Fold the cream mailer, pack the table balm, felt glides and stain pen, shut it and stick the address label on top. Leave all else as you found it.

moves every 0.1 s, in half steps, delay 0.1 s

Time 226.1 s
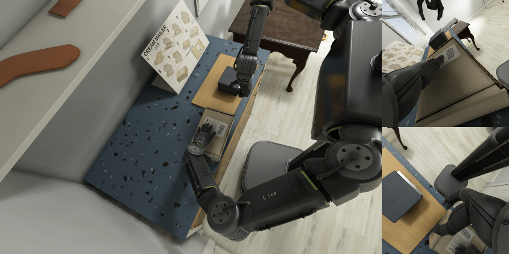C565 R523696385444579525572562469049t512508605i520571605m505570605r491534555l482533550e556615439 L485726333507599510474511404025t546413562i523379581m504371585r485379583l467399575e503645252

Lm499516515
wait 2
L501506496r500506506
L503498499m499516514
L503482499
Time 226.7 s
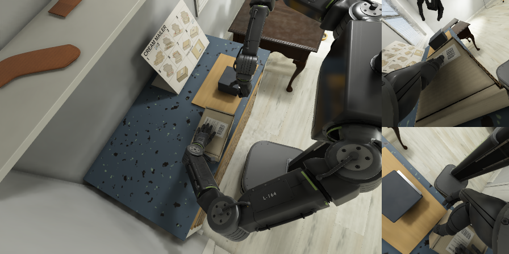C565 R523696385444579525572562469049t512508605i520571605m505570605r491534555l482533550e556615439 L485726333507599510474511404025t546413562i523379581m504371585r485379583l467399575e503645252

L503468499r500505504
L503454499r501504503
L507446498m499513510r500498498
L529456489m499504503r500495495e494460481
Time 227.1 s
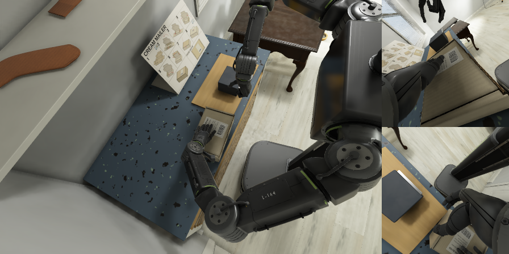C565 R522696385444579525572561469049t512508605i520571605m505570605r491534555l482533550e556615439 L486721333507600507474508404019t546413562i523379581m503384597r485385588l467399575e502640251

L550476480m500491493r500495495l500500499e501470473
L550506480m501485487r500497496e505490481
L533532486r500498498
L514550490m501493493l500497497
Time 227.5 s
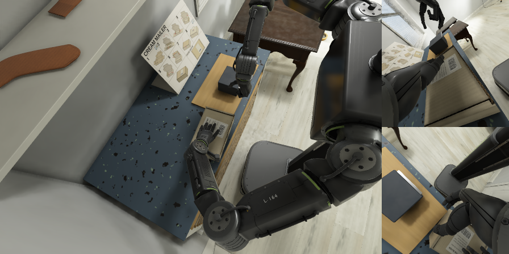C565 R522696385444579525572562469049t512508605i520571605m505570605r491534555l482533550e556615439 L491718330506600505475507404023t547413562i523379581m503376590r485379582l467401576e502637247

L505558493
L500552494
L501540496l499498498
L501526496m500501501l499498498
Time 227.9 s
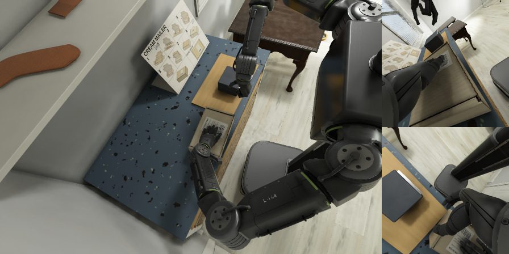C565 R522696385444579525572562469049t512508605i520571605m505570605r491534555l482533550e556615439 L492726329507600506474507404026t546413562i523379581m504369583r485377580l467398573e504642248

R502500501
Ll500498497
L502512501494500500500l500499499
Li499502502l500501500
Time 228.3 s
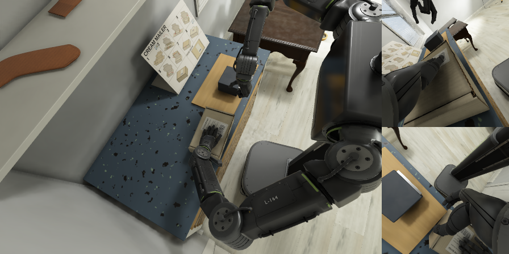C565 R522696385444579525572562469049t512508605i520571605m505570605r491534555l482533550e556615439 L492727329507599508475510404028t546413562i523378579m504366579r485375577l466396571e504644248

Lm499505507r499505506
L504508501i499503503m499506508l500501501
L504502501m499507509r499506507
L504492501m499508510r500507509
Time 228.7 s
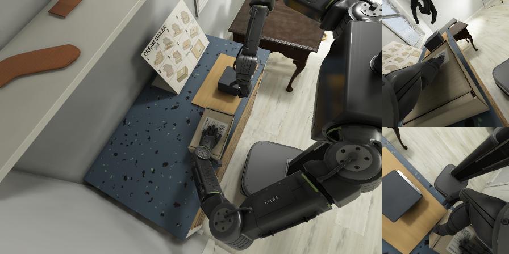C565 R522696385444579525572562469049t512508605i520571605m505570605r491534555l482533550e556615439 L492727329507599509475511404028t546413562i523378579m504367580r485375578l466397571e505644248

L503476503i499503503m500509510r500506507
L503460503i500502503m500509510r500507508e484462503
L505448504i500500501m500509509e484454498
L508442501496502501500i501499499r500501501e488454493
